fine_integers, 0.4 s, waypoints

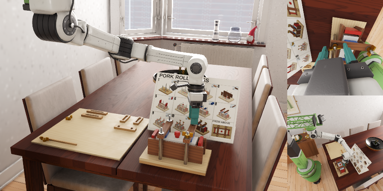R 758 -306 171, 0 0 -100, -83 -56 0, 52. Base. Camera -343 -820 694, 77 54 -33, 58 -82 2
75832,-30602,17145,27760,-14652,42,5198,0,0,0

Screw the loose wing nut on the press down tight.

76310,-27814,18145,27807,-14550,43,5198,-3,-1,0
